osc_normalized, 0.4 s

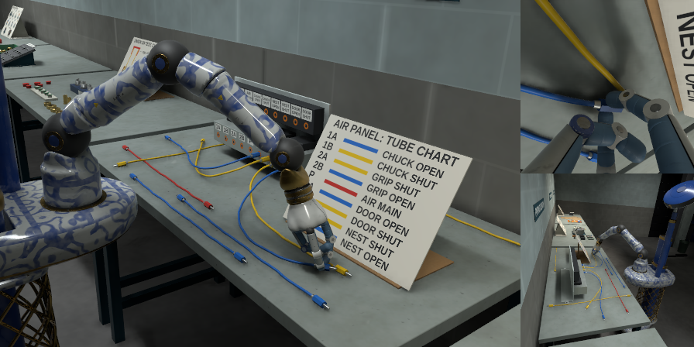R 427 -532 17, 15 -34 -93, 38 -84 38, 18, tips 0 28 102, 12 0 145, -9 3 143. Base. Camera -276 -1269 609, 55 76 -36, 81 -58 2

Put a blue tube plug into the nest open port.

[0.128, 0.348, 0.299, 0.020, 0.030, 0.175, 0.80, 0.000, 0.000, 0.000, 0.000, 0.000, 0.000, 0.000, 0.000, 0.000, 0.000, 0.000, 0.000]
